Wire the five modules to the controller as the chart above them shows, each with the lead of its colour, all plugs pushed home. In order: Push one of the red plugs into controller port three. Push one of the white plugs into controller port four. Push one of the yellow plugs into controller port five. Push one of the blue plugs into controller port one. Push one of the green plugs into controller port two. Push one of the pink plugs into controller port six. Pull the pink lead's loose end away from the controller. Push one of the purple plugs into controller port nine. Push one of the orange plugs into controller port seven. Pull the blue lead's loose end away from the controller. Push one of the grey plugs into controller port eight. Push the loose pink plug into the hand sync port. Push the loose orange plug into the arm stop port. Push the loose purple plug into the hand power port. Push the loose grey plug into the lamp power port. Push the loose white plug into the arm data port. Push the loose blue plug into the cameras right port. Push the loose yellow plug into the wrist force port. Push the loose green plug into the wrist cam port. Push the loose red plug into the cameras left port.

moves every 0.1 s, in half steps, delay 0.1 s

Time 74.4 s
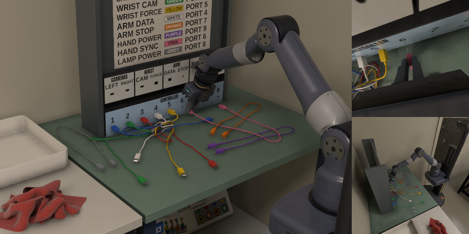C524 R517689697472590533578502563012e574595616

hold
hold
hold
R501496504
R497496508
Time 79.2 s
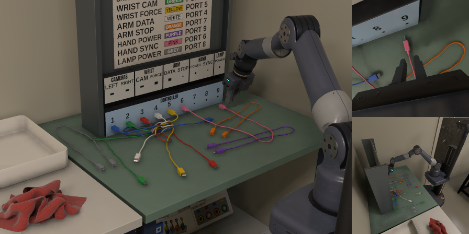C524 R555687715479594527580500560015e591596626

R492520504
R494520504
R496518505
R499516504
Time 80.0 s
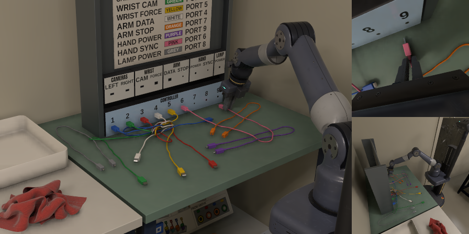C524 R553694717480594528580500559010e589601629

hold
hold
hold
hold
hold
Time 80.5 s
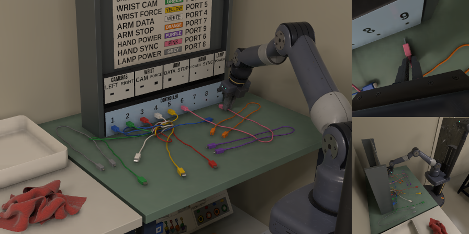C524 R552694717480594527580500559010e589602629

hold
hold
hold
hold
R503488492
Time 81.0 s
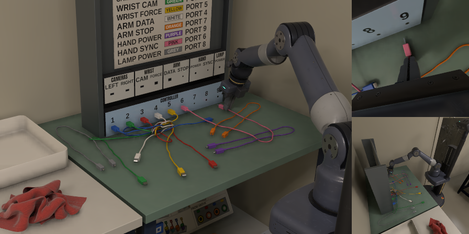C524 R552694717480594528580500559002e589602629

R506480483
R510482470
R514496458
R514510460
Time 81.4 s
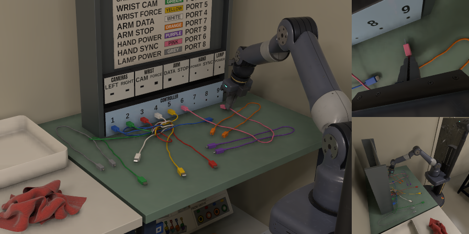C524 R554692712480594528580500559002e590597626

R510520470
R506516483
hold
hold
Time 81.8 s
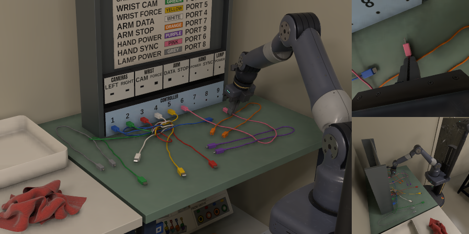C524 R556695707480594528581500559002e591594624

R501502496498500499514
R501502496498500499510
R501500498500500500500
hold
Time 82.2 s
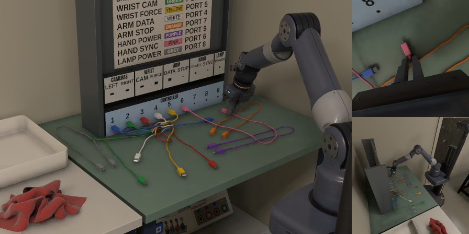C524 R555695707480594528580500559012e591594624

hold
hold
R508468488
R512438472500494500512
R500442445502472501500
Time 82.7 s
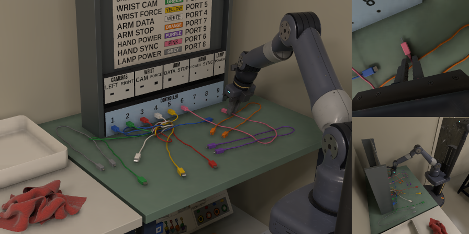C524 R556693706480594528581500559012e592592622

R483464422503450503500
R473476408502438505500
R471480405502436505500
R471484405502436505500
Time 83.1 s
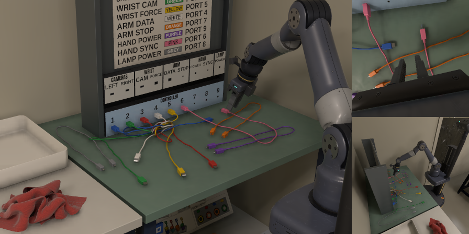C524 R553683691470593522558500582024e595581613

R472488404502436507500
R475492402500436506500
R474496404500436506500
R473498402497434508500
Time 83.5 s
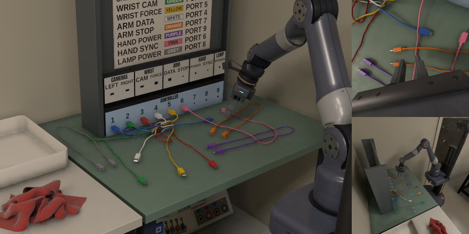C524 R547681670459591506514499599024e596575605

R475502402497436508500
R476508405498436506500
R477516414496438505500
R482524443496454505500
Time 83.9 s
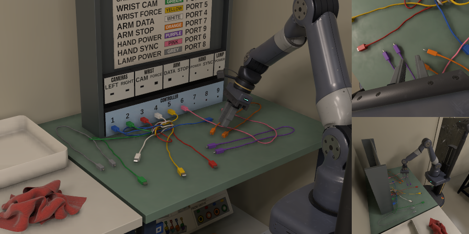C524 R542681649457589485466499594024e594573601

R486526472497472503500
R493516491499488502500
hold
R503500499500500500500
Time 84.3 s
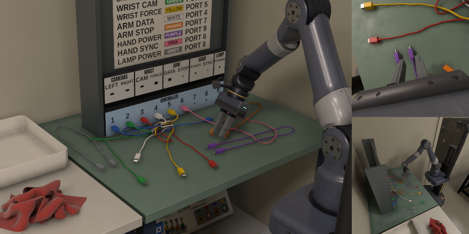C524 R538686641460588473445500583024e590576603

hold
R500500500
R494512498501504498500
R489524496501506498500
R486530493
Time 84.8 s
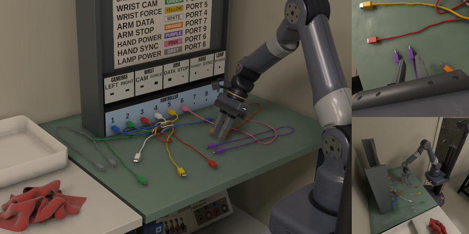C524 R538687641460588474445500584024e589576604

R486530491
R490524492
R493518495
R497508497
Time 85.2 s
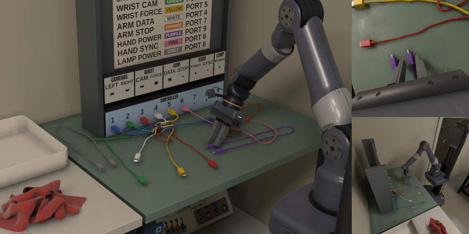C524 R535694640460588475447500585024e586579606

hold
hold
R501498498500500500476
hold
